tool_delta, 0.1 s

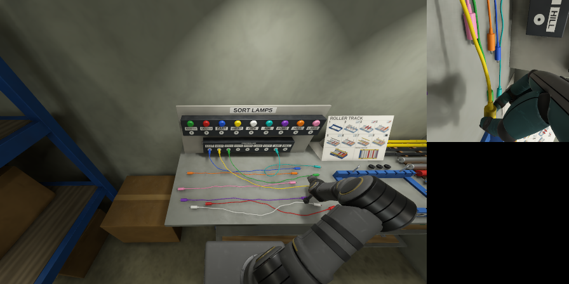R 556 681 413, 71 70 3, -4 0 100, 4, tips 15 29 104, 14 51 105, 5 38 53. Base. Head 0 42. Camera 740, 0 66 75, 100 0 0

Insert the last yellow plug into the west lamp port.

R479519436486500486496t500512496i501488496m500500500 B500500500
